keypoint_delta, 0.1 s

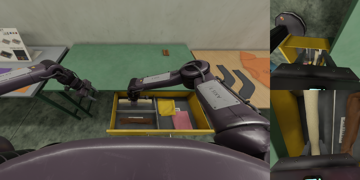R -5 690 348, 0 97 24, 0 24 -97, 28. L -281 554 323, 42 91 0, 0 0 100, 59. Base. Head 0 56. Camera 1495, 0 83 55, 100 0 0

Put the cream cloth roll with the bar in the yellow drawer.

R500515500500502491500497509 L500500500 B500500500
